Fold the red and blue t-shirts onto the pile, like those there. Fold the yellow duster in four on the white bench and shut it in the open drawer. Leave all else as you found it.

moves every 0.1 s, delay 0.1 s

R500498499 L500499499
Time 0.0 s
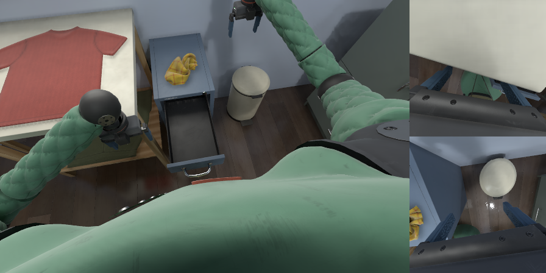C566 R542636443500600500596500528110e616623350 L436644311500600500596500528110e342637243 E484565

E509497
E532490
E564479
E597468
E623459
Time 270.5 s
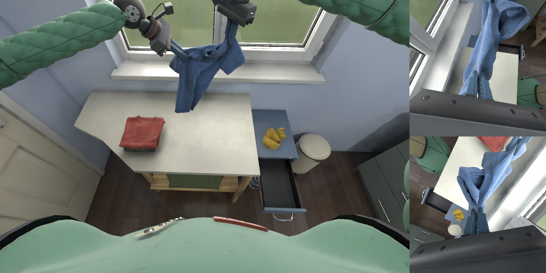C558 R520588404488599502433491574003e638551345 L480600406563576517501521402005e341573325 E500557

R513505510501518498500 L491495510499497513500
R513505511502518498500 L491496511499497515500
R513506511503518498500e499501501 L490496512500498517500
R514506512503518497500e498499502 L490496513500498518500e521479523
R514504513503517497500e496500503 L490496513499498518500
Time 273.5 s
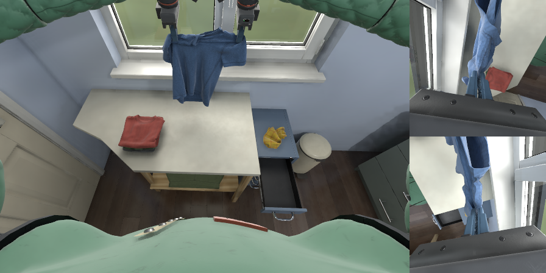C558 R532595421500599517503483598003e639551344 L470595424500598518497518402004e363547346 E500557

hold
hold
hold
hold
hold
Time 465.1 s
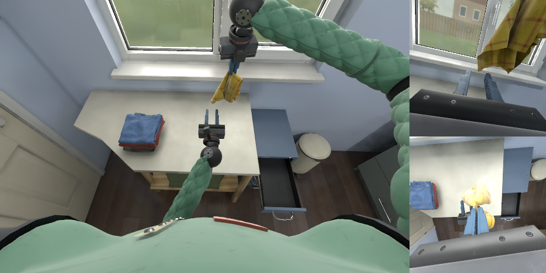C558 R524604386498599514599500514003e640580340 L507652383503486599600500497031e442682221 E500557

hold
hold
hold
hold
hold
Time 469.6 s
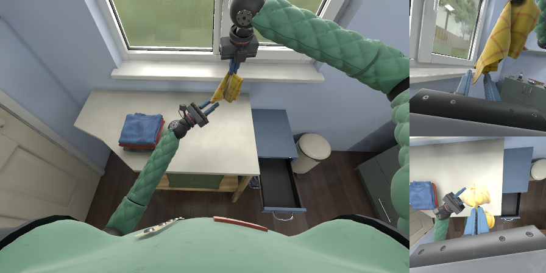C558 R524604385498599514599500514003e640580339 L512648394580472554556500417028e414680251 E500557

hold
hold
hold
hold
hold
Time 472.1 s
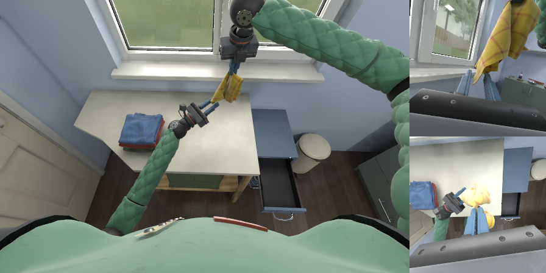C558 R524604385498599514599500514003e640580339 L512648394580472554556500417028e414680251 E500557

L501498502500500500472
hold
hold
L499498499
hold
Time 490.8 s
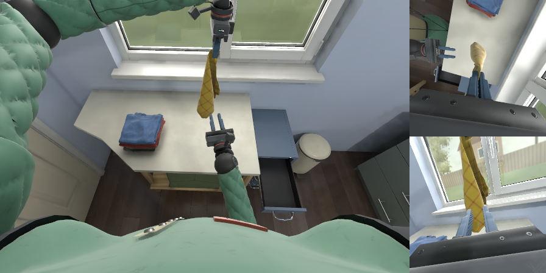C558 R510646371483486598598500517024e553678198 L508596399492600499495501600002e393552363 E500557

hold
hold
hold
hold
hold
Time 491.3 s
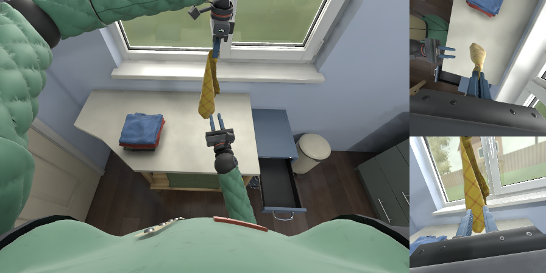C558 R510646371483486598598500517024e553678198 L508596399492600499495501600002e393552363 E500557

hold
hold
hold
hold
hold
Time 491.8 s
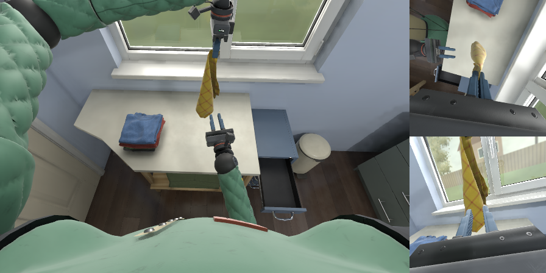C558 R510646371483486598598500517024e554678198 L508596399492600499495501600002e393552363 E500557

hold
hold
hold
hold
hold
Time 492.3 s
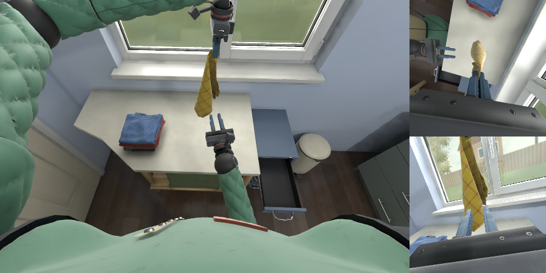C558 R510646371483486598598500517024e554678198 L508596399492600499495501600002e393552363 E500557

hold
hold
hold
hold
hold
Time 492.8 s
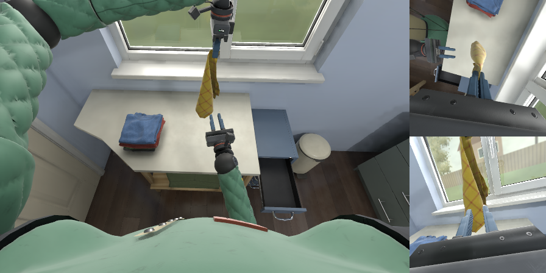C558 R510646371483486598598500517024e554678198 L508596399492600499495501600002e393552363 E500557

hold
hold
hold
hold
hold
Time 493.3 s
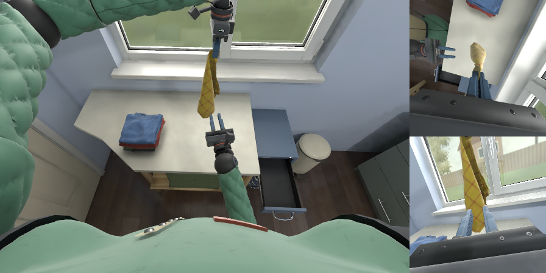C558 R510646371483486598598500517024e554678198 L508596399492600499495501600002e393552363 E500557

hold
hold
R506498501500495500500
R512498504500491500500
R516497507500488500500
R516496509500485500500e588495543 L503499499
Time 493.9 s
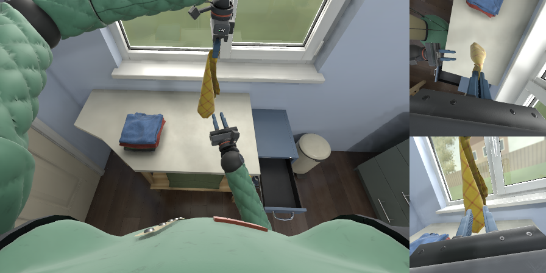C558 R513646373474486596597500526024e569679204 L508596399492600499495500600002e394552364 E500557

R516496511501484500500
R512496512501484500500
R509495513500482500497e587474560
R505494516499481499500e583466566
R503494518499481499500
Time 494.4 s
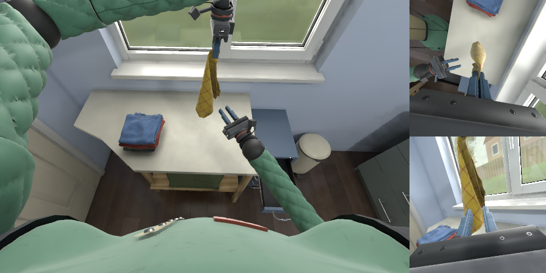C558 R519644381443486581582500557021e622668234 L508596399491600499495500600002e392552363 E500557

R502494519499482499500
R501495519499482498500
R501495520500483498500e547448571
R500496519499485499500e530456559
R499495515499487499500
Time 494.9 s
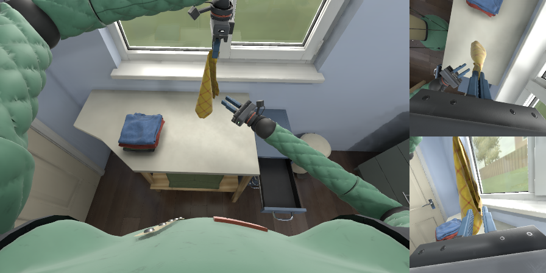C558 R520642391422488562562500578021e647646262 L508597398491600499495501600002e392552362 E500557

R500495511500491499500
R499497505500495499500
hold
hold
hold
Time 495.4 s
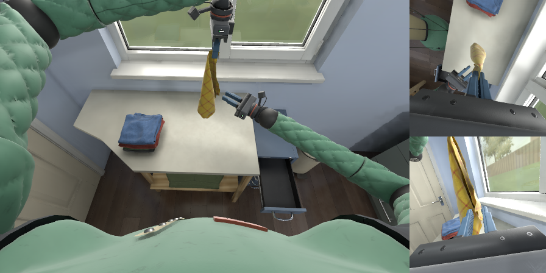C558 R520641395416489553553500585021e654635276 L508596398491600499495501600002e392552362 E500557

hold
hold
R497499499
R497499499
hold
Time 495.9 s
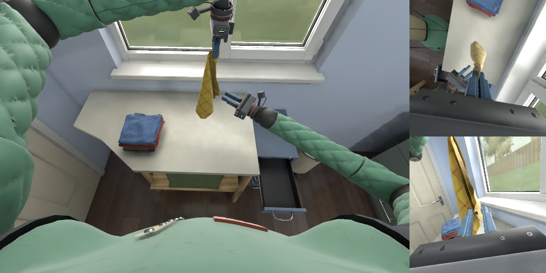C558 R520641395416489552553500585021e654635276 L508597398491600499495501600002e392552362 E500557

hold
hold
hold
hold
hold
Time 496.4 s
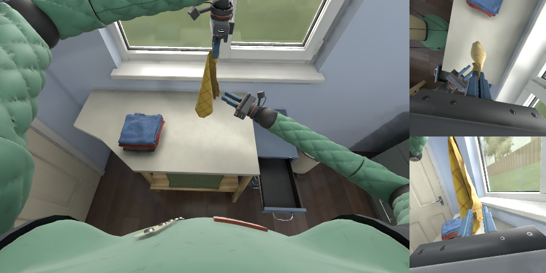C558 R520641395416489553553500585021e654635276 L508597398491600499495501600002e392552362 E500557

hold
hold
hold
hold
hold
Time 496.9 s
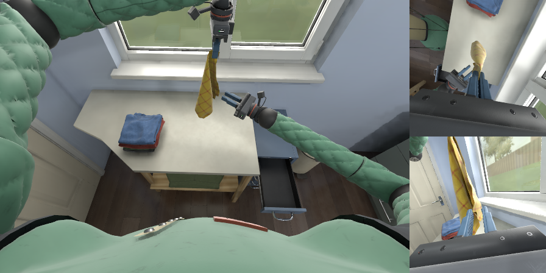C558 R520641395416489553553500585021e654635276 L508597398491600499495501600002e392552362 E500557

hold
hold
hold
hold
hold
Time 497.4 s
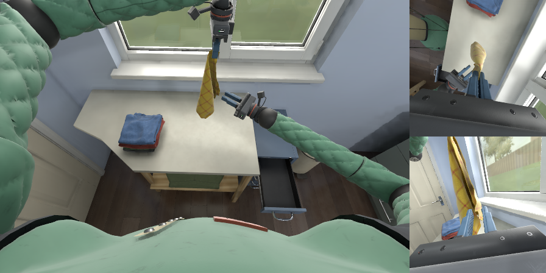C558 R520641395416489553553500585021e654635276 L508597398491600499495501600002e392552362 E500557

hold
hold
hold
R491497503
R483495507
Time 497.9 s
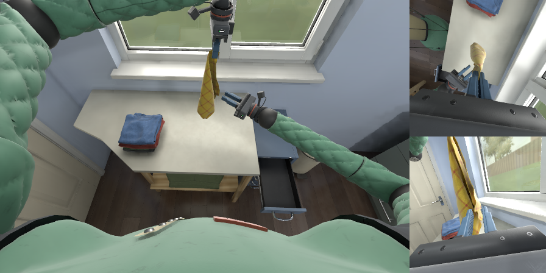C558 R519641396416489553553500585021e654635276 L508597398491600499495501600002e392552362 E500557

R480494509
R481494508
R489496504
hold
hold
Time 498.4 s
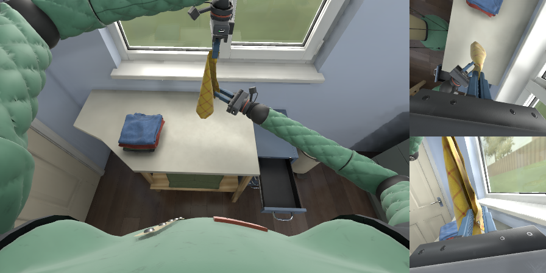C558 R512639399416489553553500585021e649636283 L508597398491600499495501600002e392552362 E500557

R499498498
hold
hold
hold
hold
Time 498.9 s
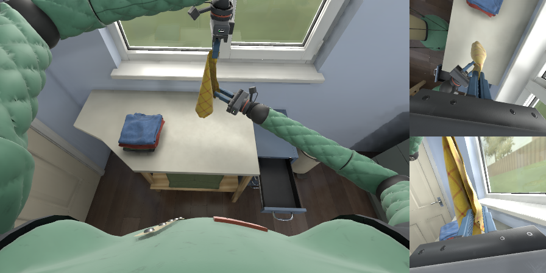C558 R512639400416489553553500585021e649636283 L508596398491600499495500600002e392552362 E500557

hold
hold
hold
hold
hold
hold
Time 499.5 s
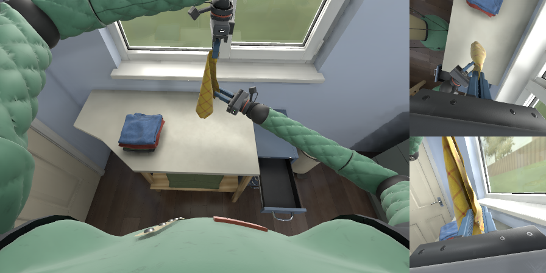C558 R512639400416489553553500585021e649636283 L508596398491600499495500600002e392552362 E500557

hold
hold
hold
hold
R499499499500500500487
hold
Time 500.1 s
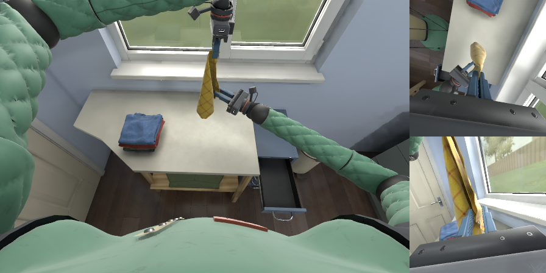C558 R512639400416489553553500585021e649636283 L508597398491600499495501600002e392552362 E500557

hold
hold
R499499499500500500497
hold
hold
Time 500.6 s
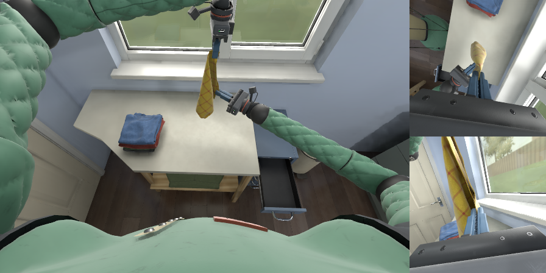C558 R512640400416489553553500585003e649637283 L508597398491600499495501600002e392552362 E500557

hold
hold
hold
hold
hold
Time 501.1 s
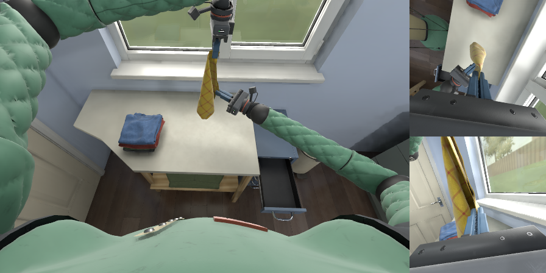C558 R512640400416489552553500585003e649637283 L508597398491600499495501600002e392552362 E500557

hold
hold
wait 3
R501498497500499498500 L498499498501504500500
R503497496499498497500 L498499497500509500500
R505497496498497496500 L498499496500514500500
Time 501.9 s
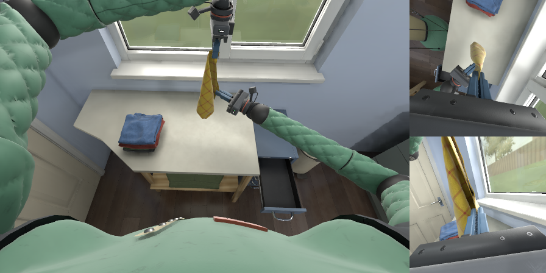C558 R512639399415490552552500585003e650635284 L508597398491600500497500600002e392552362 E500557

R507496496498497495500 L497500496500517499500
R508496495498497494500 L496500496500518499500
R507496494497497494500 L496500495500518499500
R507496494497496494500 L496501495500518499500
R507496494498496494500 L496501495499518500500
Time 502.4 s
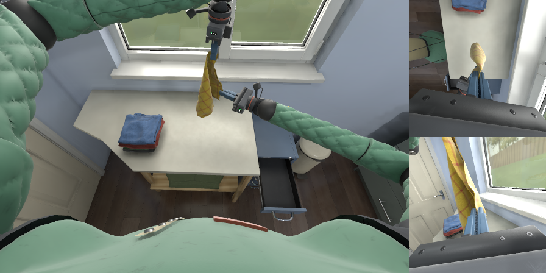C558 R516638397412500548548499588003e659620289 L507597396493600502528500596002e389552361 E500557

R507496494498496494500 L496501494499518500500e500500500
R507496494497497494500 L496502494500518499500
R507496494497497494500 L496501494500518499500
R506496494497496494500 L496501494500518499500
R506496494497496494500 L495502494500518499500
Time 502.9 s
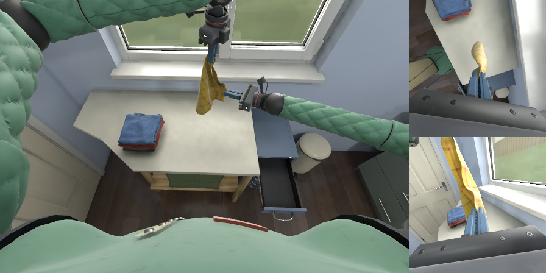C558 R521636394410513541541499591003e668597297 L505599394495600504562500578002e385553360 E500557

R505496493498496494500 L495503494500519500500
R505496493498496495500 L496502494500518500500
R505496493497496495500 L496502493499518500500
R505496493497497493500 L496502493499518499500e498501499
R505496493498497492500 L495503493500518499500
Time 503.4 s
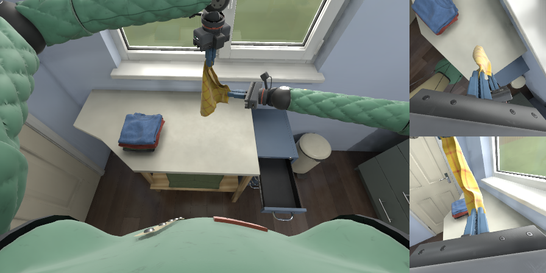C558 R524635392409523535536499593003e671582302 L503600391496600505584500554002e383554358 E500557

R504497493498496491500 L495503493500518500500
R503497493497496491500e496461518 L495503493499518500500
R504497493497497491500e494466516 L495503492499518500500
R504497493498497491500e493463517 L495504492499518500500
R504496492498496490500e489460520 L495505491499519500500
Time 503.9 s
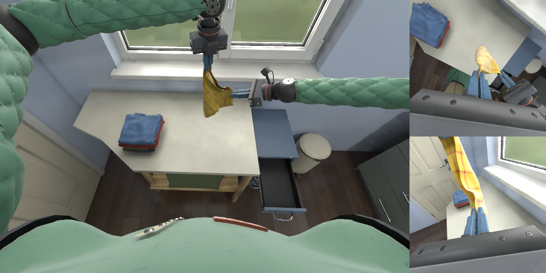C558 R527634388412538528530499595003e672561308 L501603388499600504597500522002e379554357 E500557

R503496492498496490500 L495504491499518500500
R502496492498496490500 L494504492499518500500
R503497492497496491500 L494505491499518500500
R503497492497496490500 L494506490500518500500
R503497491498497490500 L495506491500518500500
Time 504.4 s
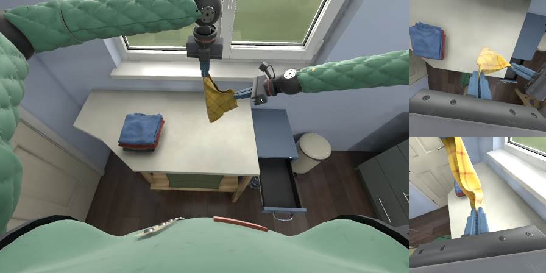C558 R531633384419555520522498597003e665532318 L499607383500600503599501483002e375556354 E500557

R502496491498497491500 L495505491499518501500
R502496491498496491500 L495506490499519501500
R502497490498496490500 L494507489499519500500
R502497490498496490500e478472514 L494507490499518500500e497503497
R501496490498497490500e488486508 L494506490499518500500
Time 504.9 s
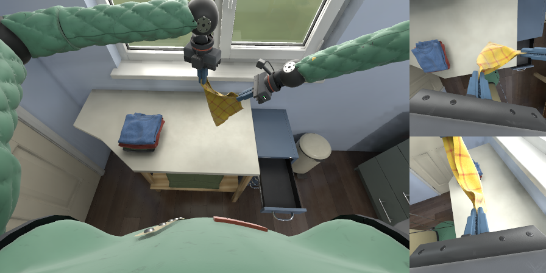C558 R532632380428568513517498599003e656513323 L496611379500600502588501453002e373558353 E500557

R502496489498497490500e492494506 L496505489499518500500
R502496489498497489500e492495506 L496506489499518500500
R502496489498498488500e490494507 L495507490500519500500
R502496489499498487500e489493508 L494507490500518500500
R501496487499498487500e488493509 L494506489500518500500
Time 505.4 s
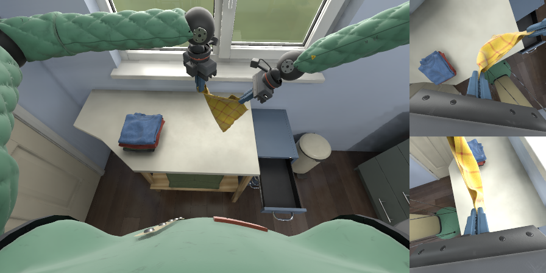C558 R534630375442581507511499599003e651503324 L494615374500600500566500425002e370559352 E500557

R501495486499498487500e486492509 L494507488500518500500
R501495487499498486500e484492510 L495507488500518500500
R501496486499498486500e483492511 L495507488500518501500
R502495485499499487500e485493510 L494508488500518501500
R502495485499499487500e488498510 L494508488500518500500
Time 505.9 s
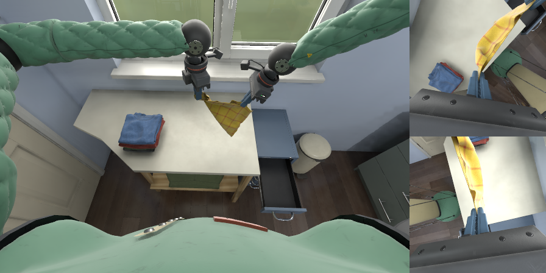C558 R536629369464593504507499600003e643495327 L493620369500600500536500407002e368560350 E500557

R503495485499498486500e489502511 L494508488500518501500
R503496485499498487500e491506511 L494508488500517501500
R502496486499499489500e493508511 L494507489500514501500
R502497488499499490500e492508511 L494506491500512501500
R503497491499499492500e493507509 L495504493500509501500
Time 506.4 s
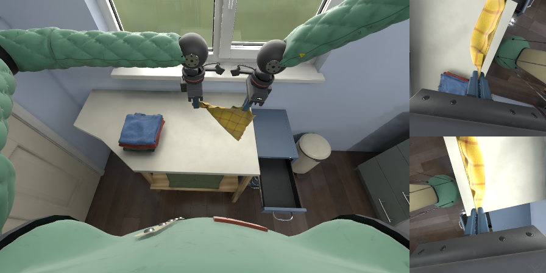C558 R536627361486599502504499600003e639494331 L491625362501600500502500400002e365563348 E500557

R502498494e495506506 L496501496500504502500
hold
R503499498499500498500
hold
R502500498 L496499500
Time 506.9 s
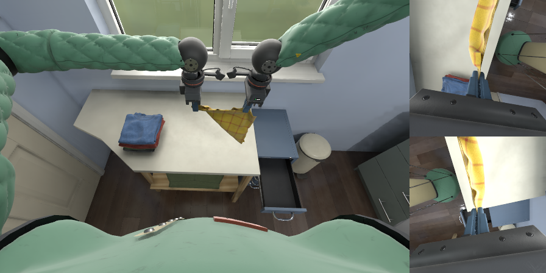C558 R537626360491600501504499600003e639495331 L490626361501600500496500400002e365563348 E500557

hold
hold
hold
hold
hold
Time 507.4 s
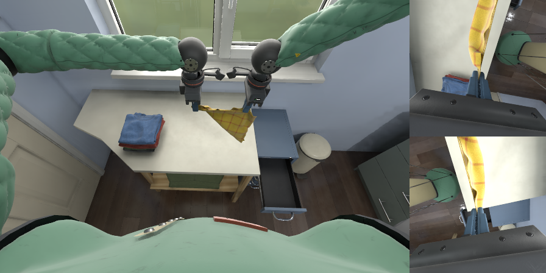C558 R537626360491600501504500600003e638495331 L490626361501600500496500400002e365563348 E500557

hold
R502499498500500503500e515521498
R501499497500500508500e534537490
R503500497500499513500e543547482
R504500498500499516500e547552475
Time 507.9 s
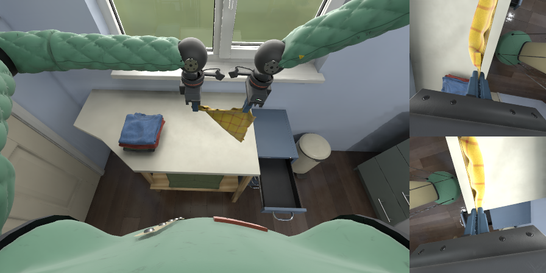C558 R536626359485599501504500600003e647502329 L491626361501600500496500400002e366563348 E500557

R503500498500500517500e543554473
R502499498500500517500e539550471
R501499498500500516500
R500499498500500514500
R500498499501500511500
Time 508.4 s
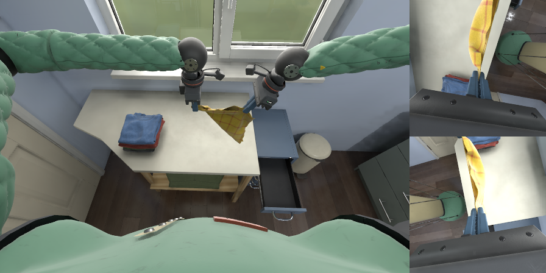C558 R536626359455589501503500600002e667527314 L490626361501600500496500400002e364563348 E500557

R501499499501500509500
hold
hold
hold
hold
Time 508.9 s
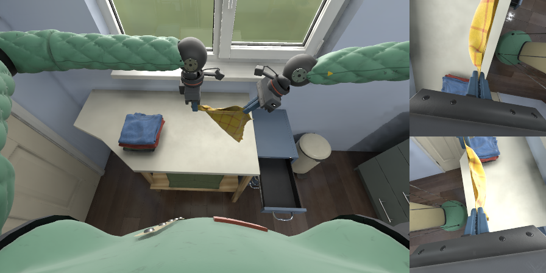C558 R536626359443582502503500600002e672533308 L490626361501600500496500400002e364563348 E500557

hold
hold
R502497499500500500509
R504497499500500501500
R507496500500501502500
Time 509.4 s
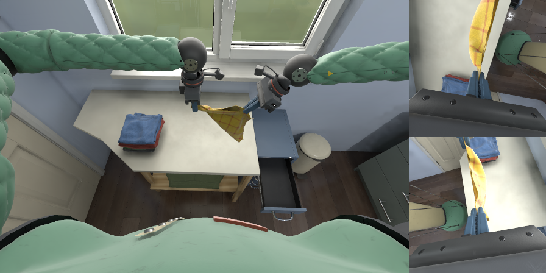C558 R536626359443582502503500600002e673533307 L490626361501600500496500400002e365563348 E500557

R507495500500501504500
R505496499500500504500
R503498499
R500499499500500501500
hold
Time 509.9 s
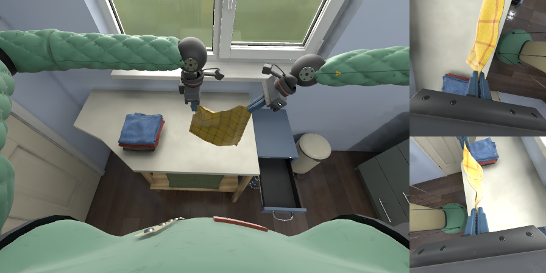C558 R539625360439579502503500600002e676536302 L489626362499600500497500400002e364562348 E500557

hold
hold
hold
hold
hold
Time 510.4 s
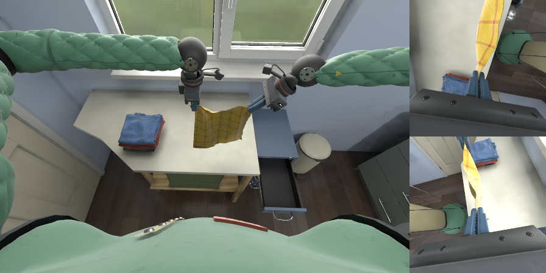C558 R540625360438579502504500600002e677536301 L489626361499600500497500400002e365562348 E500557

hold
hold
hold
hold
hold
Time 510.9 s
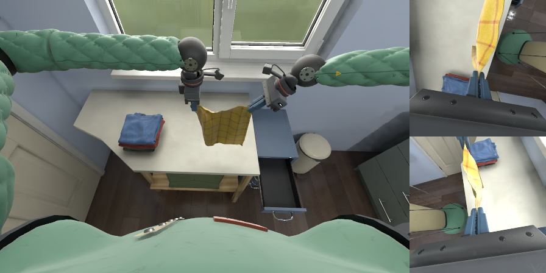C558 R540625360438579502504500600002e676536302 L489626362499600500497500400002e364562348 E500557

hold
hold
hold
hold
hold
